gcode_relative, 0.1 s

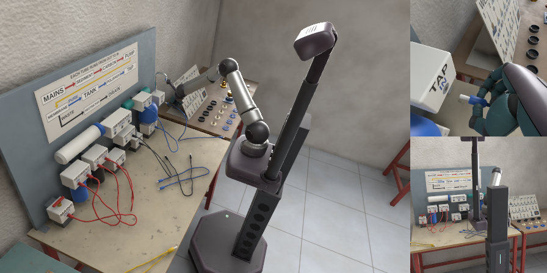R 667 -304 208, 50 15 -85, -1 -98 -17, 2, tips 17 34 106, 19 56 108, 6 45 61, -10 44 55, -23 42 50. Base. Camera 44 1063 1161, 19 -76 -62, -93 -35 14

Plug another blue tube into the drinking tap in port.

G91 G1 X5.9 Y-2.1 Z1.6 A-0.3 B4.1 C-1.0 S0.0
